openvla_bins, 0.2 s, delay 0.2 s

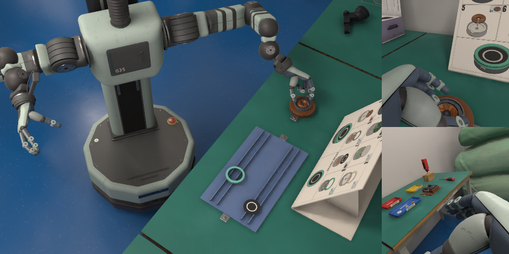R -405 28 1349, 80 59 11, -44 69 -58, 81, tips 13 -10 103, 18 89 104, 3 90 105, -11 90 102. L 382 -98 1635, 11 99 9, -99 12 -8, 27, tips 13 -12 104, 12 -66 106, 6 -37 63, -8 -33 55. Base. Camera 2089, -1 -60 -80

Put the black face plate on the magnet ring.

128 128 128 128 128 128 255 128 128 128 128 128 128 128 128 128 128 128 128 110 153 107 129 131 133 86 128 128 128 128 128 128 128 128 128 128 128 128 128 128 128
